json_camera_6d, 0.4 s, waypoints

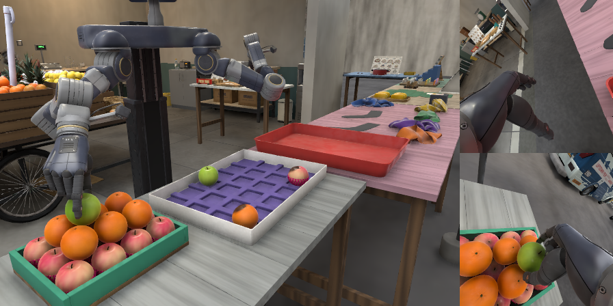R -303 102 670, 1 95 31, 18 30 -94, 45, tips 15 6 125, 15 88 126, 6 45 63, -10 42 56, -22 42 51. L 156 -367 1702, 1 95 31, -32 30 -90, 96, tips 15 12 123, 21 -106 124, 4 -106 125, -13 -107 122, -28 -104 102. Base. Camera 1257, -1 -95 -31
{"right": {"position": [-0.303, 0.102, 0.670], "rotation": [0.984, -0.064, 0.165, 0.177, 0.305, -0.936], "gripper": 0.045, "thumb": [0.015, 0.006, 0.125], "index": [0.015, 0.088, 0.126], "middle": [0.006, 0.045, 0.063], "ring": [-0.010, 0.042, 0.056], "little": [-0.022, 0.042, 0.051]}, "left": {"position": [0.156, -0.367, 1.702], "rotation": [0.946, 0.090, -0.312, -0.325, 0.296, -0.898], "gripper": 0.096, "thumb": [0.015, 0.012, 0.123], "index": [0.021, -0.106, 0.124], "middle": [0.004, -0.106, 0.125], "ring": [-0.013, -0.107, 0.122], "little": [-0.028, -0.104, 0.102]}, "base": [0.000, 0.000, 0.000]}

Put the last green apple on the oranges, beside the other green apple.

{"right": {"position": [-0.284, 0.052, 0.689], "rotation": [0.963, -0.096, 0.253, 0.270, 0.295, -0.917], "gripper": 0.054, "thumb": [0.015, 0.000, 0.125], "index": [0.015, 0.093, 0.126], "middle": [0.006, 0.045, 0.069], "ring": [-0.010, 0.041, 0.062], "little": [-0.021, 0.040, 0.056]}, "left": {"position": [0.156, -0.367, 1.702], "rotation": [0.946, 0.090, -0.312, -0.325, 0.295, -0.898], "gripper": 0.096, "thumb": [0.015, 0.012, 0.123], "index": [0.021, -0.106, 0.124], "middle": [0.004, -0.106, 0.125], "ring": [-0.013, -0.107, 0.122], "little": [-0.028, -0.104, 0.102]}, "base": [0.000, 0.000, 0.000]}
